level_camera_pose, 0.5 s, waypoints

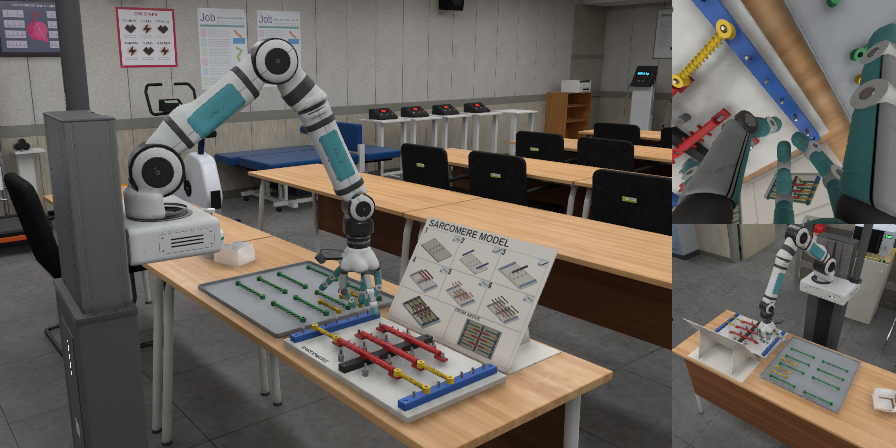R 54 600 1588, 1 100 1, 81 -1 58, 20, tips 0 -18 146, 113 -37 129, 10 14 146, -11 15 146, -112 -36 130. Base. Camera 1404, 0 24 97, 100 1 0
R513650647501600501581499558020t500500500i500500500m500500500r500500500l500500500 B500500500

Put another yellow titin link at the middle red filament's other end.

R496653683500600500581500559020
